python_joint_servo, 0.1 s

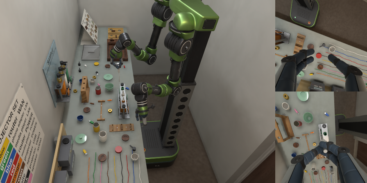R joints -33 6 133 -22 -108 -157, 411 -44 362, -7 0 -100, -100 5 7, 0, tips 0 -3 143, 12 4 145, -12 3 145. L joints 31 -14 136 -40 -105 -123, 284 424 276, 0 0 -100, -25 97 0, 36, tips 0 27 145, 12 -26 147, -12 -26 147. Torso joints 829. Base. Camera 465 1187 1288, -13 -71 -69, -99 12 7
right.servo_j([-0.578, 0.112, 2.328, -0.376, -1.891, -2.738])
right.gripper.move(0.000)
right.move_thumb(0.000, -0.003, 0.143)
right.move_index(0.012, 0.004, 0.145)
right.move_middle(-0.012, 0.003, 0.145)
left.servo_j([0.544, -0.238, 2.374, -0.692, -1.828, -2.149])
left.gripper.move(0.036)
left.move_thumb(0.000, 0.027, 0.145)
left.move_index(0.012, -0.026, 0.147)
left.move_middle(-0.012, -0.026, 0.147)
torso.move(0.829)
base.move(0.000, 0.000, 0.000)

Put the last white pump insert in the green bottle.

right.servo_j([-0.655, 0.031, 2.349, -0.384, -1.857, -2.681])
right.move_thumb(0.000, 0.003, 0.140)
right.move_index(0.012, 0.000, 0.143)
right.move_middle(-0.012, -0.001, 0.143)
left.servo_j([0.542, -0.236, 2.372, -0.693, -1.829, -2.148])
left.move_middle(-0.012, -0.026, 0.146)
